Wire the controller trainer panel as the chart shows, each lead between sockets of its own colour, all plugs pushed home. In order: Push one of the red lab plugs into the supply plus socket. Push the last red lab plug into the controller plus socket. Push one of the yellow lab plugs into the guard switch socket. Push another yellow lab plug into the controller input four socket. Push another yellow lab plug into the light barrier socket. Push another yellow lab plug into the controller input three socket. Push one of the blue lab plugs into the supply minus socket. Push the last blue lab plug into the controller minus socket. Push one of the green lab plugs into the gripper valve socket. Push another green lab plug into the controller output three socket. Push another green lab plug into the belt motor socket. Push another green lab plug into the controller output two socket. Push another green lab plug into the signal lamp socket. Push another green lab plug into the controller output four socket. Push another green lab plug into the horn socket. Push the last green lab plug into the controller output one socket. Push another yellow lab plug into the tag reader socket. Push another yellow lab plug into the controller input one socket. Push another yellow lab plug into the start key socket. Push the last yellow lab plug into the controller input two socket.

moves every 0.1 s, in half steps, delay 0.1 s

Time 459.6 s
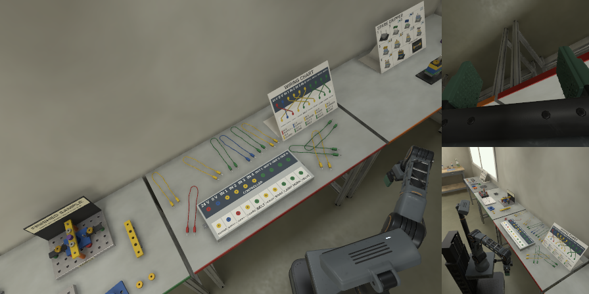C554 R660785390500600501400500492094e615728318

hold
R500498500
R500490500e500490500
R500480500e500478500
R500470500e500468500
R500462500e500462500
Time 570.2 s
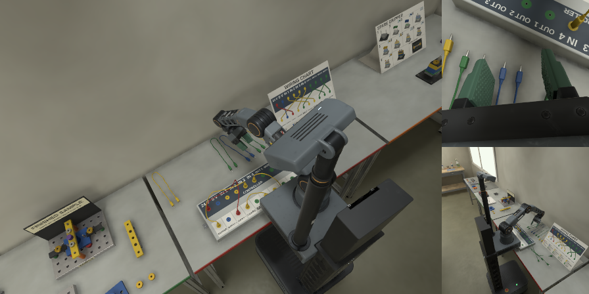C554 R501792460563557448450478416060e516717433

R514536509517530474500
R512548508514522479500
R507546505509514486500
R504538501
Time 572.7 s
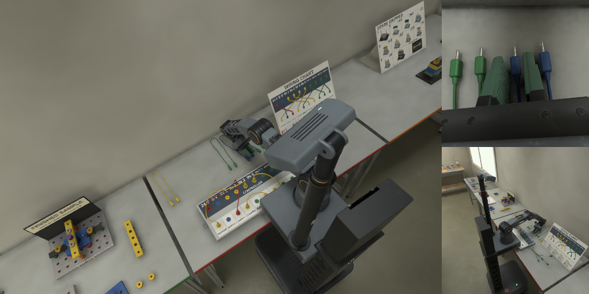C554 R504816462560551439429500430019e516740440

hold
hold
hold
R502490500
R502472500
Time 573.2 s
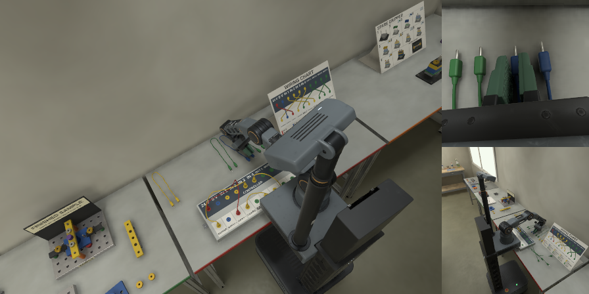C554 R503816462560551439429500430012e516740440

R500438500
R500408498502500502500
R501380494511498502500
R503364487521498502500
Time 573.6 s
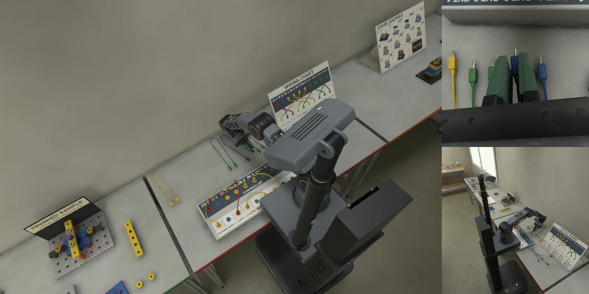C554 R504802462560553440429501430012e517730439

R504354481529498502500
R505352476534496505500
R505350473539496510500
R505352473544498514500
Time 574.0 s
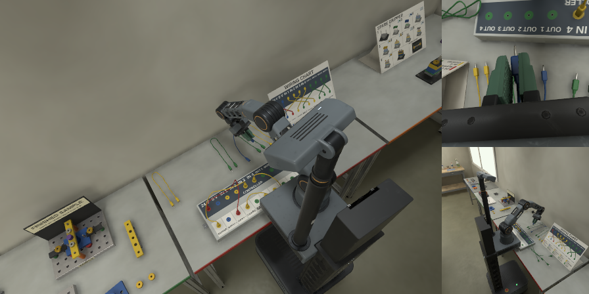C554 R505772458559567455430514430012e523701427

R505354473547500519500
R503358473550500523500
R501362473552502526500
R501366475553502530500
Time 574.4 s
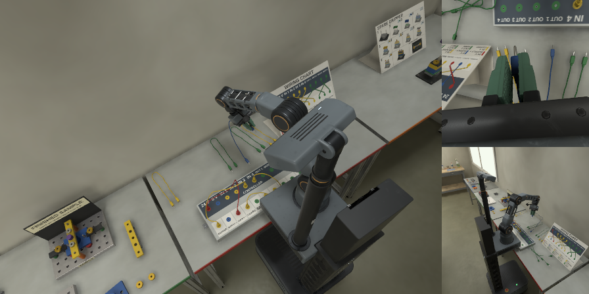C554 R506742452548586482427527437012e538679407

R499370476554504534500
R499374476552506536500
R498384478548506537500
R492398481544506536500
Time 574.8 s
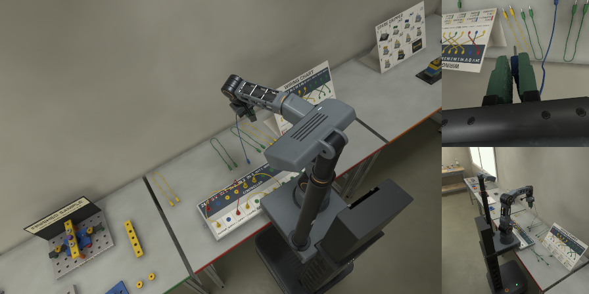C554 R506715446525595516418530451012e556669387

R480426490537506531500
R461454498530506527500
R438482509524504520500
R420498516522502516500
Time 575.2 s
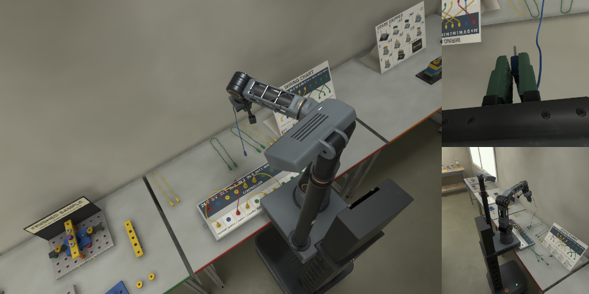C554 R500701444506592540410522462012e566669378

R404506522518502517500
R396506521519504521500
R392502522519504523500
R390496522517502525500
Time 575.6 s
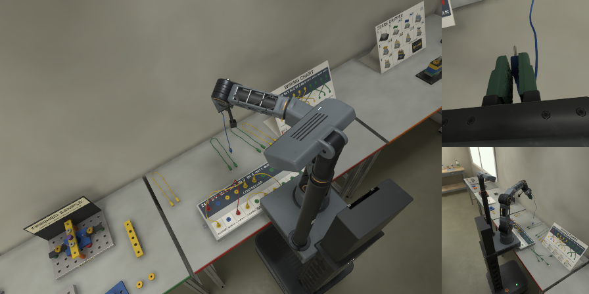C554 R480702449496585552407516467012e558669383

R390492522516502529500
R390488522517502531500
R390486522517504533500
R392486520515504534500
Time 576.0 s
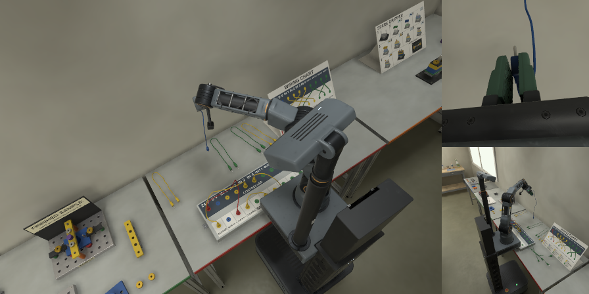C554 R457699453481576562405500470012e545672388

R401492516513502532500
R415502511510500529500
R438526496506500521500
R461554481
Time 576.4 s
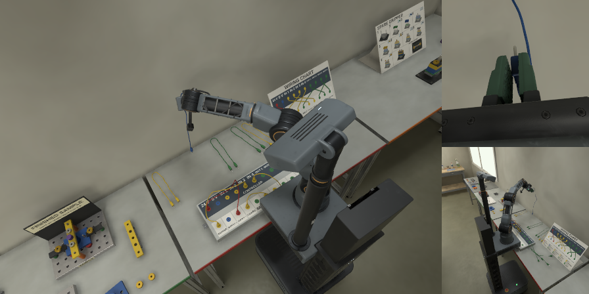C554 R438699456467566568406482472012e533676392

R490584461498496500500
R511606445495494495500
R525618434492492489500
R529620425489490488500
